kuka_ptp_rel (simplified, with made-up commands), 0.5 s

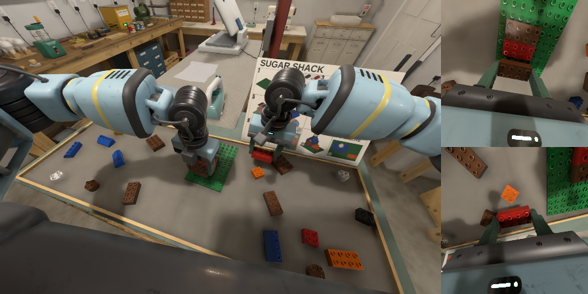R joints 117 23 -89 96 -88 91 -95, 495 -68 81, 0 0 -100, 20 98 0, 63. L joints 122 34 -98 117 -87 84 70, 422 118 62, 0 0 -100, -21 -98 -1, 63. Torso joints 418. Base. Head 10 49. Camera 185 13 442, 65 11 -75, 17 -99 0

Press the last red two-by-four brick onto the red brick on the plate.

R: GRIP(52.7)
L: PTP_REL {A1 -2.68, A2 -0.69, A3 -1.56, A4 -0.82, A5 -3.25, A6 -1.80, A7 0.65}
L: GRIP(52.7)
